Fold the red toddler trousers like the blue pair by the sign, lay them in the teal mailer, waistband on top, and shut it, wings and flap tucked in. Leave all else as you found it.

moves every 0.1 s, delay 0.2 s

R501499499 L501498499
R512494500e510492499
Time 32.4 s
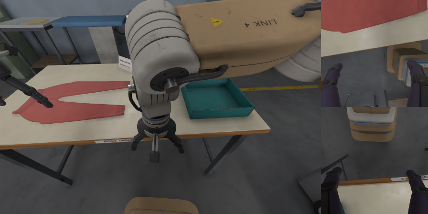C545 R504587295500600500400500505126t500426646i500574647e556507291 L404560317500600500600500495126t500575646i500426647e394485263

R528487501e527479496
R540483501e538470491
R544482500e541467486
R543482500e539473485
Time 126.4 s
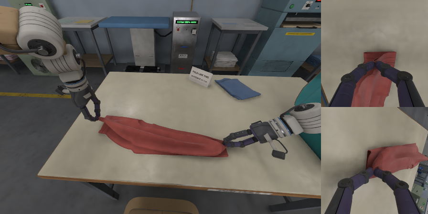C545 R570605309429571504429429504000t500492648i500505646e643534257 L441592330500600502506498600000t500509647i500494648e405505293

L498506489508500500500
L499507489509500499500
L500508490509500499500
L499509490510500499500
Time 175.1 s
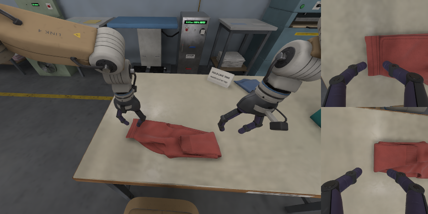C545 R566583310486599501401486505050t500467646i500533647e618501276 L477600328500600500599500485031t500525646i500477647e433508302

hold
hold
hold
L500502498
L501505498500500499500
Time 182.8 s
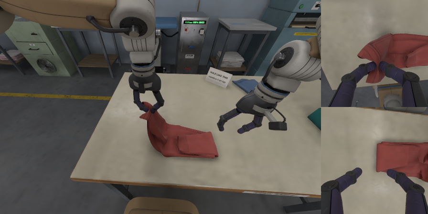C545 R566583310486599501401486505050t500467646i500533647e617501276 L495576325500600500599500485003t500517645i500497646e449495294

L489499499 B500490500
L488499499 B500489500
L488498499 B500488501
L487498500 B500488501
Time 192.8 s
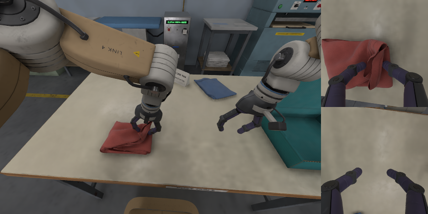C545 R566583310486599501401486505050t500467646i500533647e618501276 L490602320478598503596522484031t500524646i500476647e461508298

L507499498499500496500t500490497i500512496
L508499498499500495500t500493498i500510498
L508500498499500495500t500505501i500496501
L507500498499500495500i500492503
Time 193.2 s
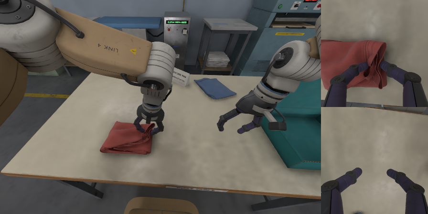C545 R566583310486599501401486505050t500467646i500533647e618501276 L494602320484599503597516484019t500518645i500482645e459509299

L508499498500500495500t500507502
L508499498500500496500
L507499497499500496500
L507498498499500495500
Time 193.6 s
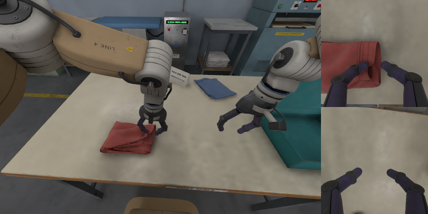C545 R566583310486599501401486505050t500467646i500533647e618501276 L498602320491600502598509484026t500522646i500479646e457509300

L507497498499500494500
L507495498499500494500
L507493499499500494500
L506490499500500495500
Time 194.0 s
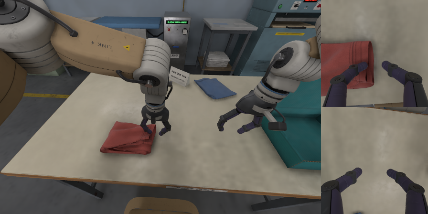C545 R566583310486599501401486505050t500467646i500533647e618501276 L501602319498600500599502484028t500523646i500478647e455510301

L504488499500500495500
L500487499499500495500
L497486499499500496500
L494484499499500496500
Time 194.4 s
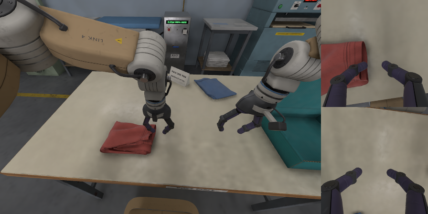C545 R566583310486599501401486505050t500467646i500533647e618501276 L505598319505600500599495484028t500523646i500478647e452509301

L492482499499500497500
L489480499499500497500
L489480499500500497500
L491486500500500498500
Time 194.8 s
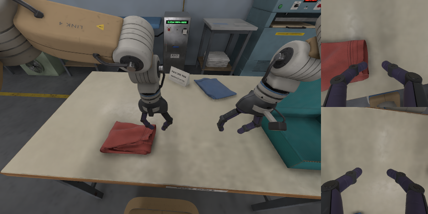C545 R566583310486599501401486505050t500467646i500533647e618501276 L503592319511599498598489484028t500523646i500478647e446506301

hold
hold
hold
hold
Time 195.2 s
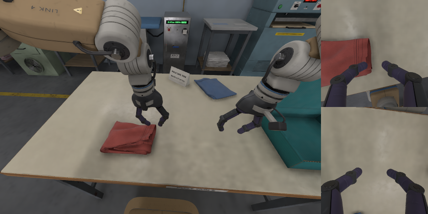C545 R566583310486599501401486505050t500467646i500533647e618501276 L500587319514599498598486484028t500523646i500478647e441503300

hold
B499504500
B496515500
B493529499
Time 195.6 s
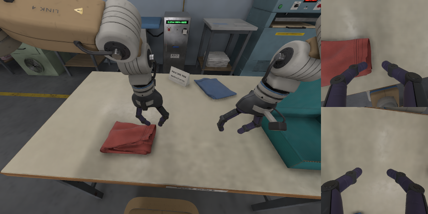C545 R566583310486599501401486505050t500467646i500533647e618501276 L500587319514599498598486484028t500523646i500478647e441503300

B489542499
B487551499
B486555499
B487553499
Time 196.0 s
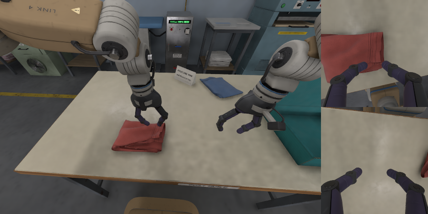C545 R565583310486599501401486505050t500467646i500533647e619501277 L499587319514599498598486484028t500523646i500478647e442503300

L502499499 B489546499
B491534500
B495518500
hold
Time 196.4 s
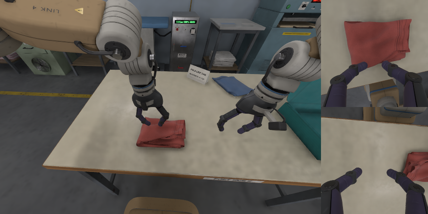C545 R566583310486599501401486505050t500467646i500533647e620501277 L501587319514599498598486484028t500523646i500478647e444503301

hold
hold
hold
R488500503501500499500t500503500i500497500 L497500499501499500500t500502500i500498500
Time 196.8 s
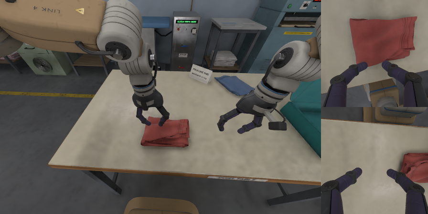C545 R566583310486599501401486505050t500467646i500533647e617501276 L500587319514599498598486484028t500523646i500478647e441503300

R478502509502500498500t500504499i500494499 L498502500502499500500t500503500i500497500
R471504513503500498500t500512497i500483496 L497503501502499500500
R468505515504500498500t500504499i500494499 L497503501502498501500
R466505515505501498500t500499501i500502501 L497504501503498501500
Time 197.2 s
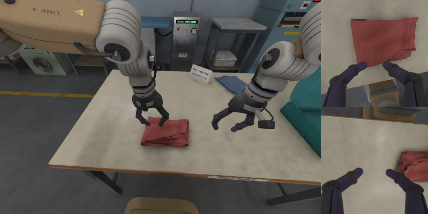C545 R561584313487599502401487505043t500470646i500529646e614501279 L500588320514599500598487485032t500525646i500476647e441504300

R465506514505501497500 L497505501503498501500
R465507514505500497500 L497505501503498501500
R466507513505500497500e462501513 L497505502504498501500
R469507511505501498500e465501509 L497505502504498501500
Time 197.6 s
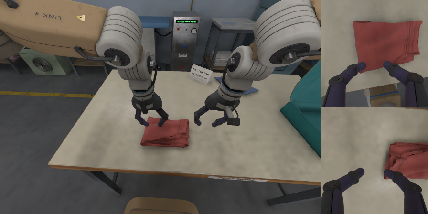C545 R547587320491599508401491505040t500471646i500527647e600501287 L499590321512599504599489487034t500526646i500475647e441504300

R471507509506501498500e467503508 L497505501504497501500
R476507506505500498500 L497505501503497501500
R480507503504500498500 L498505502503498501500
R482508502 L498505502503498501500
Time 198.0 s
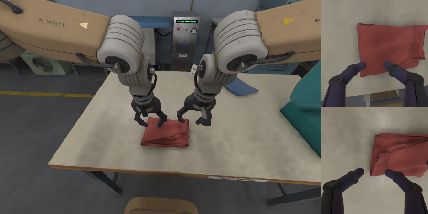C545 R534591325495599515400495505041t500471646i500528647e585502291 L498593322510599509599491490034t500526646i500475647e442505301

R485507501 L498505501503498501500
R488506500 L498504501503498501500
R490506499 L498504501503498501500
R493505498 L498503501503498500500
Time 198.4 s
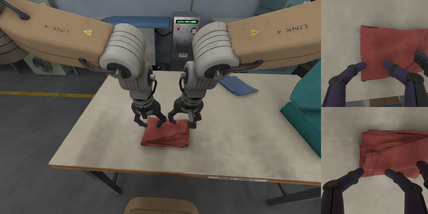C545 R528594326497598517400496505041t500471646i500528647e576504293 L497595323509599513599492493034t500526646i500475647e442506301

R495504498 L499502500502499500500
hold
L500499499
hold
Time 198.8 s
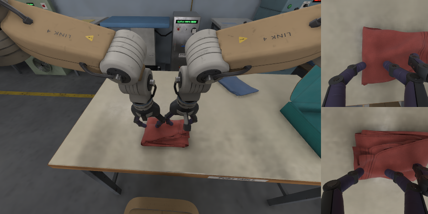C545 R524597326497598517400496505041t500471646i500528647e573506294 L496597324508598517600493495033t500525646i500475647e443507302

Ri500502500
hold
R500500499 L500500498501499501500
R500501500499500500500 L500501497502499501500
R500502501 L500502496503500500500
R501502502498499500500 L499503495504500500500
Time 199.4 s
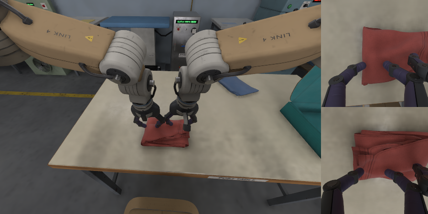C545 R524597326496598517400496505041t500471646i500528647e573507294 L496597324507598517600493495033t500525646i500475647e443507302

R501503502497499500500 L499503495504500500500
R501504502497500500500 L499504495504500500500
R501505501498500500500i500499500 L499505496504499500500
R500505501498500500500 L500506497504499500500
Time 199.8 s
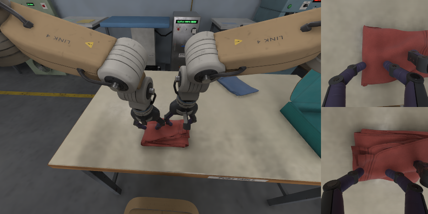C545 R524599327496599514400496505042t500471646i500530647e572508295 L496599323507597522600494495034t500526646i500475647e443507302

R500505500 L500506498
R500506499 L501506499
R499507499 L501506498
R499507499 L502507499
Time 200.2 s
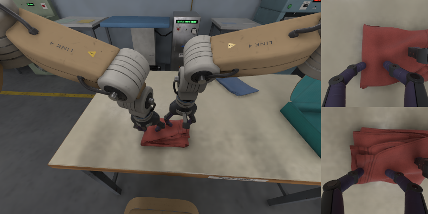C545 R524601328496599511400496505042t500471646i500529647e571510296 L496602322507596527600494495034t500526646i500475647e444508302

R499506499 L502507499
R500506499 L502506499
R500506499 L501505499
R499505499i500501500 L501505499
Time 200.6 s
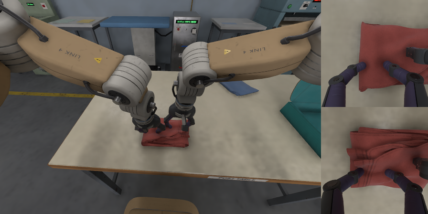C545 R524605328496599511400496505041t500471646i500529647e571513296 L497605322507596527600494495033t500525646i500475647e446511303

R499504499 L501504499
hold
R500503499 L500503499t500503501
hold
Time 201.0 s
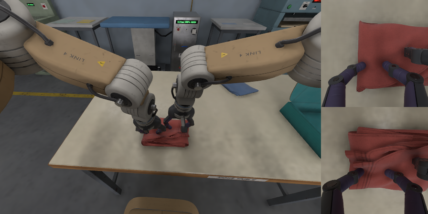C545 R524606328497599511400496505041t500471646i500528646e570514297 L497606322508596527600493496032t500524645i500475647e446512304

Rt500504500i500496500 Lt500498501i500505500
Lt500497501
Ri500495500 Li500505500
Rt500504500i500495500 Lt500497501i500505500
Ri500495500 Lt500496501i500506500
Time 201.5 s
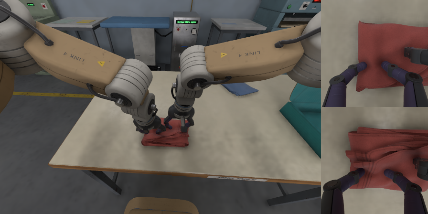C545 R524606328497599511400497505037t500473646i500527647e570514297 L498606322508596527600493495028t500522645i500477647e446512304

Rt500504501i500495500 Lt500501501
Rt500499501i500495500 L498503499i500506499
Ri500494500 Lt500502500i500507499
Rt500498500
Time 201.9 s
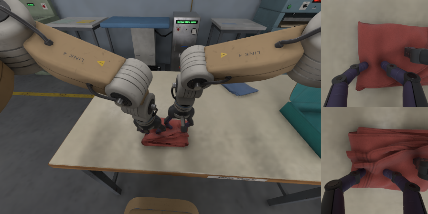C545 R524606328497599511400496505033t500475646i500524647e570514297 L498606322508596527600493495024t500521646i500480647e446512304

Ri500493499 Li500506500
Ri500493499 Li500506500
Ri500493499 Li500506499
Ri500494499 Li500507499
Ri500494500 Li500507499
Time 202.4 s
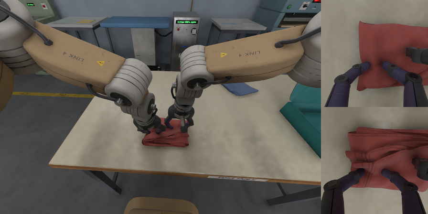C545 R524606328497599511400496505031t500473646i500521647e570514297 L498606322508596527600493495021t500523646i500485647e446512304

Ri500494500
Ri500493499 Li500506499
Rt500506499i500489496 Li500507499
Rt500519494i500472486
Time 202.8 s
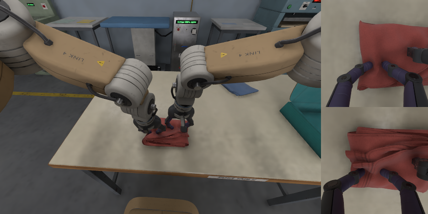C545 R524606328497599511400496505029t500473646i500519648e570514297 L498606322508596527600493495017t500523646i500489647e446512304

Rt500529488i500459474 Li500506499
Rt500529487i500461473 Li500506499
R501501499t500522489i500469478 Li500506499
Ri500469479 Lt500494499i500509496
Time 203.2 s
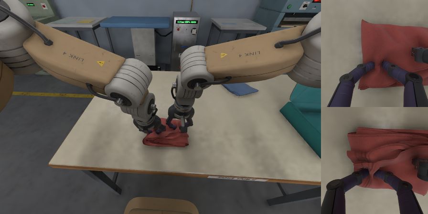C545 R524606328497599511400496505002t500485642i500503641e570514297 L498606322508596527600493495013t500523646i500493647e446512304

Rt500522489 Lt500481493i500526484
Ri500468478 Lt500470486i500538471
L499503498500500502500t500468484i500537469
L498502498i500535471
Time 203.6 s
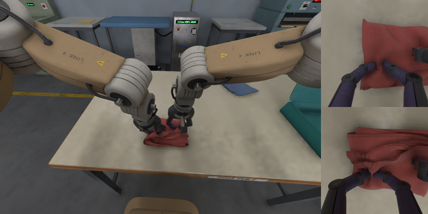C545 R524606328496599511400496505001t500485642i500503642e570514297 L498606322508596527600493495006t500522646i500499645e446512304

Rt500523489 Lt500470485i500534471
hold
Ri500468477
Rt500523488i500467477
R501501499
Ri500467476
hold
Rt500524488
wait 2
Ri500466476
hold
Rt500524487
hold
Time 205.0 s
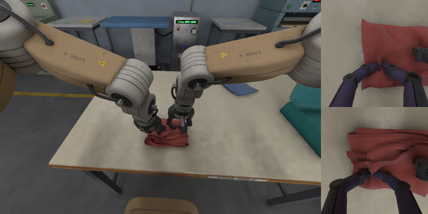C545 R523606328496599511400496505001t500486643i500503643e570514297 L498606322508596528600493495002t500520645i500502644e446512303

hold
R501497499 L498498499
R501493499 L498494498
R501491499i500466475 L498492498
R501490499 L499491498
R500489499 L500490499
R500489498 L500489499
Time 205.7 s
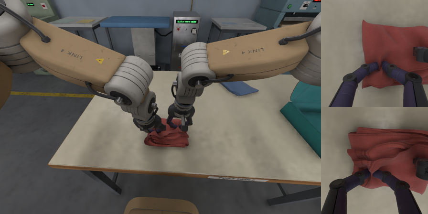C545 R524604328496599511400496505001t500486643i500503643e570512296 L498604322507596527600494495002t500520645i500502644e446510303

R500490499 L500488499
R500490499 L500490498
R500493499 L500493499
hold
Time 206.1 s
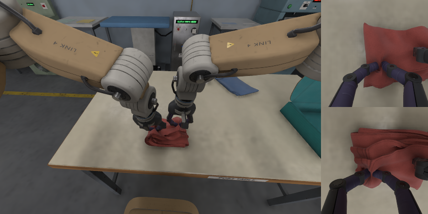C545 R523600328496599511400496505001t500485643i500503643e571510295 L498600322507596527600494495001t500520645i500502644e446508302

hold
hold
hold
R500495499 L500495498
R500490499 L500491498
